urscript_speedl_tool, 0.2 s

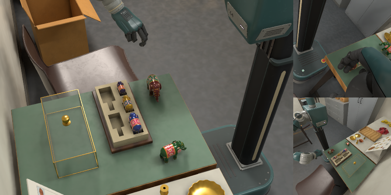R -42 942 1156, 10 99 12, 77 0 -64, 49, tips 15 14 124, 24 79 126, 7 79 125, -10 40 66, -21 39 59. Base. Camera 1079, 0 74 67, 100 0 0

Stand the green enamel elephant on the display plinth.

speedl(in_tool([-0.151, 0.183, -0.021, -0.07, 0.28, 0.28]), a=5)
rq_move(123)
set_thumb([0.000, 0.000, 0.000])
set_index([0.000, 0.000, 0.000])
set_middle([0.000, 0.000, 0.000])
set_ring([0.000, 0.000, 0.000])
set_little([0.000, 0.000, 0.000])
set_base([0.000, 0.000, 0.00])
